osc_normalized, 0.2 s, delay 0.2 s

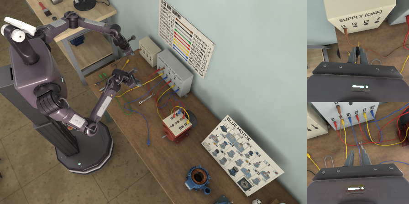R 576 -60 197, 59 2 -80, 3 -100 0, 23. L 639 257 140, 42 10 -90, -1 -99 -11, 11. Base. Camera 332 -917 1520, 18 45 -87, 92 -38 0

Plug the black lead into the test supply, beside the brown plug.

[0.000, 0.000, 0.000, 0.000, 0.000, 0.000, 0.57, 0.071, 0.012, -0.125, -0.038, -0.044, 0.097, 1.00, 0.000, 0.000, 0.000]
